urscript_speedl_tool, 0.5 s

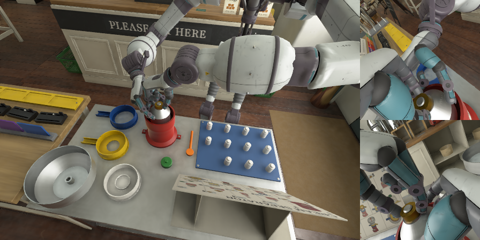R -77 541 509, 75 50 -43, -49 -1 -87, 49, tips 25 12 153, 24 107 155, 9 55 79. L -71 501 501, -1 100 0, 92 1 -38, 15, tips 22 -33 153, 23 -83 155, 9 -54 88. Camera 712, 2 77 64, 100 -3 0

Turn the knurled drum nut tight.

speedl(in_tool([0.000, 0.000, 0.000, 0.00, 0.00, 0.00]), a=5) # right
rq_move(182) # right
set_thumb([0.000, -0.003, 0.002]) # right
set_index([0.000, 0.003, 0.000]) # right
set_middle([0.000, 0.000, 0.000]) # right
speedl(in_tool([0.001, -0.002, 0.001, -0.01, 0.00, 1.34]), a=5) # left
rq_move(255) # left
set_thumb([0.000, -0.004, 0.000]) # left
set_index([0.000, 0.003, -0.001]) # left
set_middle([0.000, 0.000, -0.010]) # left
